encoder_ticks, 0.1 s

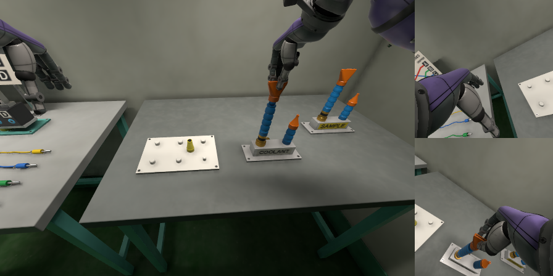R joints 151 68 -90 109 80 -91 53, 517 -315 252, -4 0 -100, 97 -25 -4, 7, tips 14 32 124, 24 54 126, 4 54 125, -11 43 56. L joints 125 43 -57 100 66 -101 47, 577 184 262, 0 0 -100, -100 0 0, 96, tips 15 12 123, 21 -106 124, 4 -106 125, -13 -107 122. Torso joints 326. Camera 195 -26 396, 73 -23 -64, -30 -95 0
3767,2821,1030,3285,2956,1009,2649,7,14,32,124,24,54,126,4,54,125,-11,43,56,3470,2539,1404,3182,2802,900,2580,96,15,12,123,21,-106,124,4,-106,125,-13,-107,122,326

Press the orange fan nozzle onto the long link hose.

3759,2826,1028,3293,2950,1016,2654,0,17,59,113,21,41,120,5,42,118,-11,43,56,3470,2539,1404,3182,2802,900,2580,96,15,12,123,21,-106,124,4,-106,125,-13,-107,122,326
